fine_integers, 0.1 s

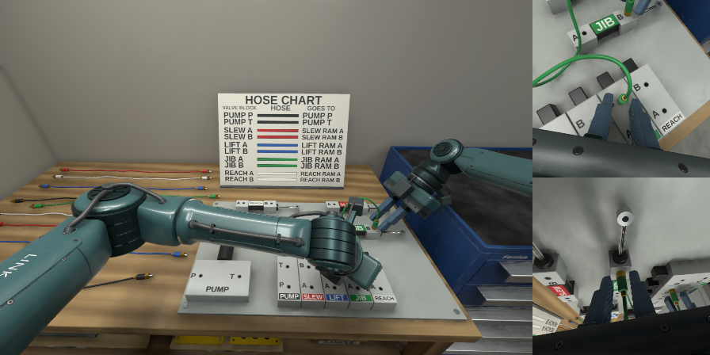R 528 -281 938, -14 58 -81, -97 -24 -1, 22. L 406 -172 938, 41 -42 -81, -71 -70 0, 22. Base. Head 0 34. Camera 118 0 1351, 83 0 -56, 0 -100 0
52835,-28143,93754,-21021,16382,6847,2242,40595,-17244,93833,25623,-10736,8353,2243,0,0,0,4,5991

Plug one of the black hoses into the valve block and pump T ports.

52857,-28241,93749,-21033,16380,6841,2242,40497,-17241,93931,25637,-10735,8351,2242,5,5,0,-1,5993
